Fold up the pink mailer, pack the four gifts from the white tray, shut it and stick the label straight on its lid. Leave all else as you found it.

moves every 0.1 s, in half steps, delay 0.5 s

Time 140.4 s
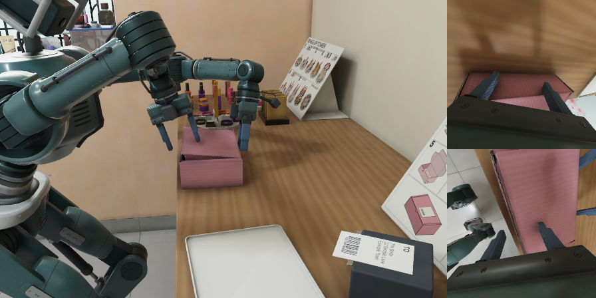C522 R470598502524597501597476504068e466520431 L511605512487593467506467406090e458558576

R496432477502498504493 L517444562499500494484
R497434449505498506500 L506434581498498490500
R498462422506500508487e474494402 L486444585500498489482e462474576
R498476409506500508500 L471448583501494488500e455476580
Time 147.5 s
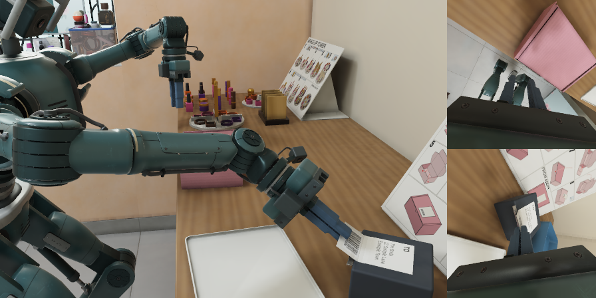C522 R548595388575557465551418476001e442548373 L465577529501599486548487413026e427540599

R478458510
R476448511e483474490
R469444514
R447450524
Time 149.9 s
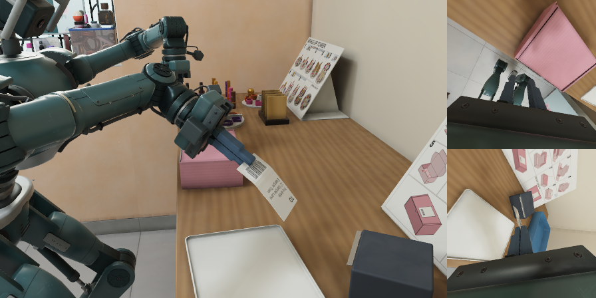C522 R510570405575557465552418476000e426541362 L465577529501599486548487413026e427540599

R469502597501482502500 L587510465508532507500e550494396
R469502597500484500500 L560510469504522505500e533498422
R467500598500484500500 L531510475501512502500
R467500598500482500500e539472563 L513510479
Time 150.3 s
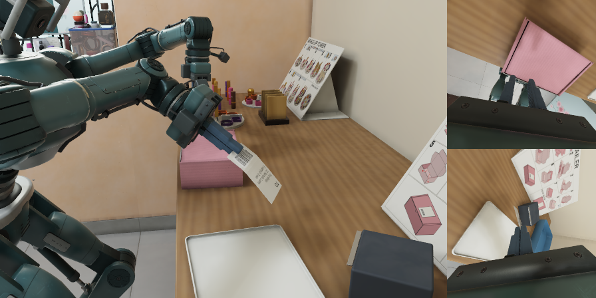C522 R505570419576559472555419479000e431537367 L480578525494599491532493405026e438540588

R469502597500482500500 L507510477502502499500
R468500595500484500500 L505508478
R468500595500484500500 L504508479
R469500597501482497500 L503510481
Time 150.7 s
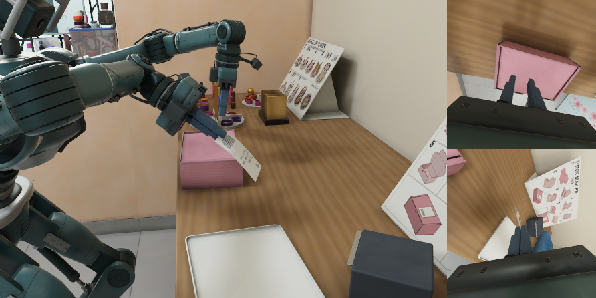C522 R498571440579559482558419487000e441532377 L497580518486599498510500400026e448539567

R469502597501482497500e525484581 L503508481
R473506596499484498500e521486585 L501508482
R479512590499486498500e518496584 L501508482
R490520575501492497500 L501510482
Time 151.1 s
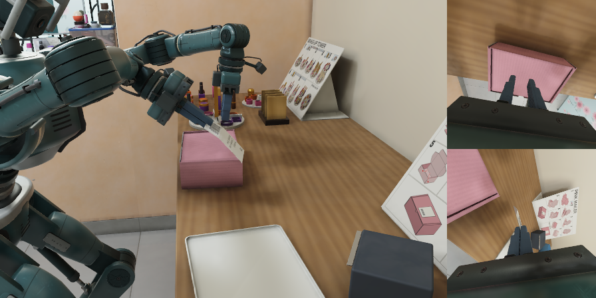C522 R490571464580559493559419495000e450526392 L499582513486599499507500400026e450540561

R502526558501496497500 L502508484
R511532548 L502504490
R509536540500498500500
R498534525 L500500500
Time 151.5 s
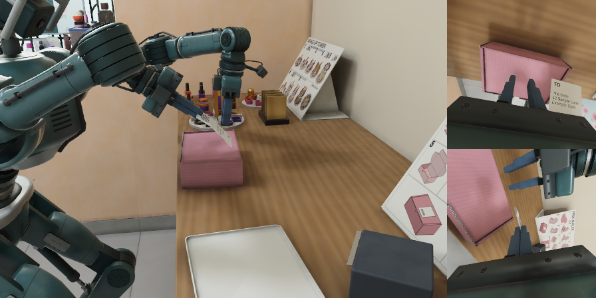C522 R483572486582558503558418503000e456523411 L499584508486599499507500400026e451541558

R486532508 L499504498
R480530500 L500526489
R479532498 L498550481
R481534497 L499552483
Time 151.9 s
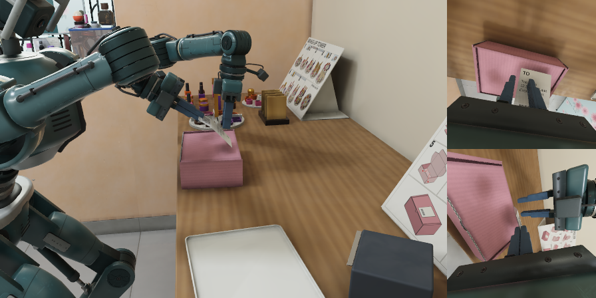C522 R484578498582557505557418504000e459526425 L500585506486599499507500400026e452542556

R484534498 L499542487
R485536500 L499530494
R487534499 L499522498e498504505
R493520499 L500512500
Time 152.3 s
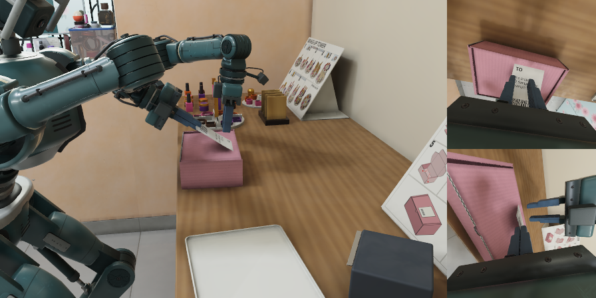C522 R481585500582557506557418504000e460529430 L500589504486599499507500400026e452543555

hold
R497500499
hold
R500500500500500500500 L501510502500500500500
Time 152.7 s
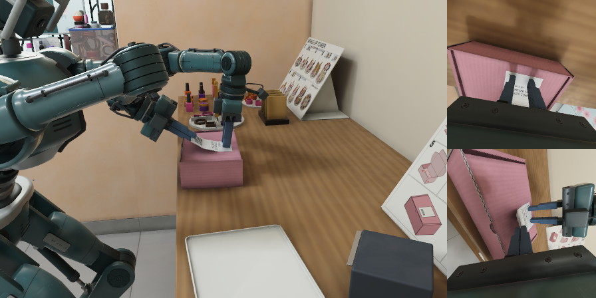C522 R477593500582557506557418504000e462533433 L500598502486599499507500400026e453548554

hold
hold
hold
R500500500
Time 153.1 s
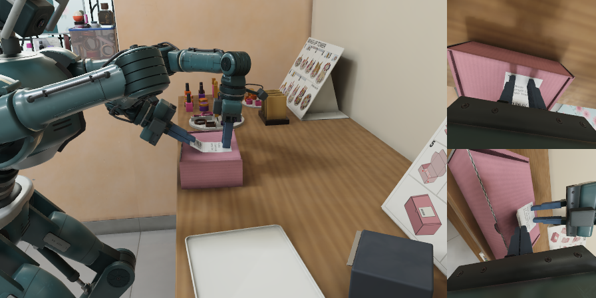C522 R477594500582557506556418504000e462535434 L499598502486599499507500400026e453548555

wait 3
R500500500500500500516
hold
hold
R500500500
hold
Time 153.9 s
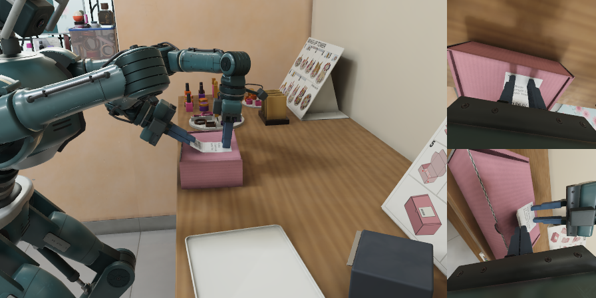C522 R477594500582556506556417504000e462535434 L499598502487599499507500400026e453548555

R484494498
R462486498499500503496e493482514
R446492498499500507500e491476519
R444510497499500513484e488474523
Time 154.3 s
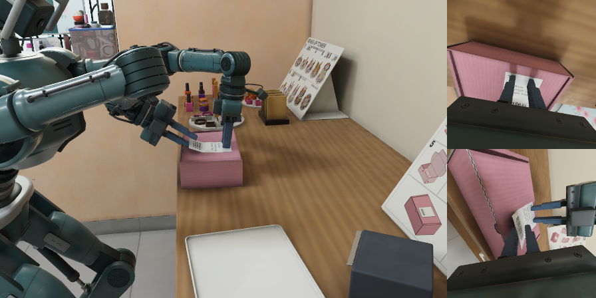C522 R477595500582556506556417504016e462535434 L499598502487599499507500400026e453548555

R457532497497500519500e494486516
R479550498497500523500e503512503
R503550501498500521500
R518536501499500513500
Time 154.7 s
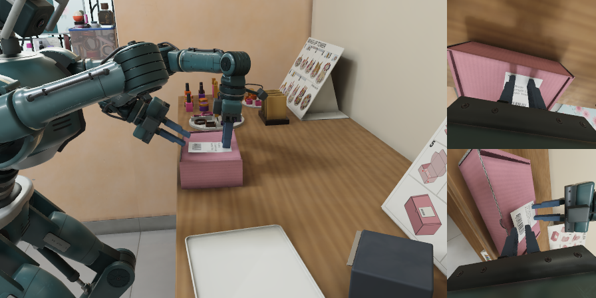C522 R471592500582557506557418504012e462533436 L499598502487599499507500400026e453548555

R518520501
hold
hold
hold
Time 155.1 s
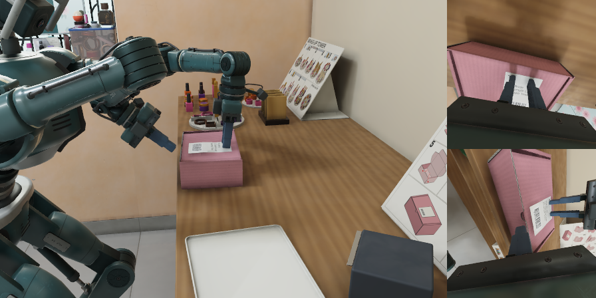C522 R463600499573569505568427505000e461531439 L499598502487599499507500400026e453548555

L494508501501500502500
L480508500
L469508499500500504500
L466508498
L466508498501502506500
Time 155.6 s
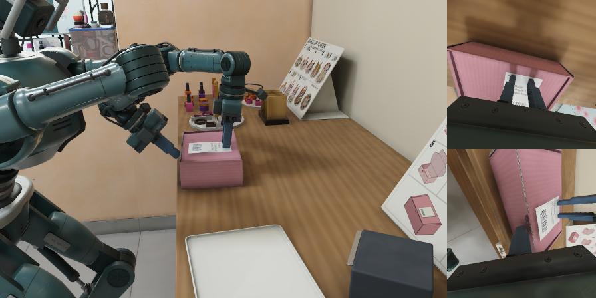C522 R466604499570571505571430505000e462534437 L500598502487599499507500400026e453548555

L467508500
L464508499501500506500
L466508498
L466508498501500506500
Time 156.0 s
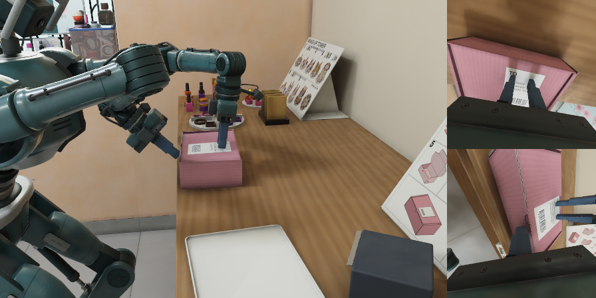C522 R466604499570571505571430505000e462534437 L496598502486599498508499400026e453548557

L466506498
L464506499501500506500
L467504500
L467504500501502506500
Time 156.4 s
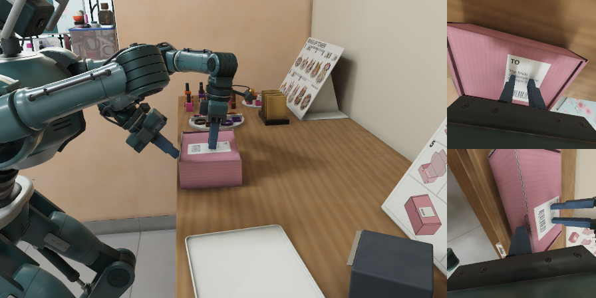C522 R466604499570571505571430505000e462534437 L489598501484599499507500400026e452548561

L469504499
L475504498
hold
hold
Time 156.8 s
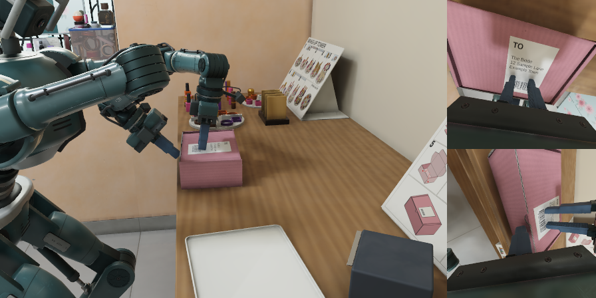C522 R466604499570571505571430505000e462534437 L483598501482598498508500400026e451549564

hold
R497490499500500504500 L509466520
R493478499499500507500 L520432544501500497504
R488470499500500509500 L514426566500500491500
